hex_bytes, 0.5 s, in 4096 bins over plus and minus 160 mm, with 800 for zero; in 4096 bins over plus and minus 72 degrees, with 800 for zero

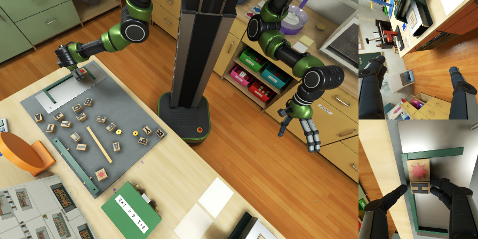R -493 830 626, -10 99 10, 70 14 -70, 46, tips 0 -31 145, 12 31 146, -12 32 147. L 494 568 193, 15 62 -77, -11 78 61, 126, tips 0 75 145, 12 -74 147, -12 -74 147. Base. Camera 869, 10 91 41, 99 -10 0

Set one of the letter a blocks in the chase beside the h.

7DD8CD67C7ED81A8BBA3980080080080080680E80080F803800800800800800800000800800800800800800800800800800800800
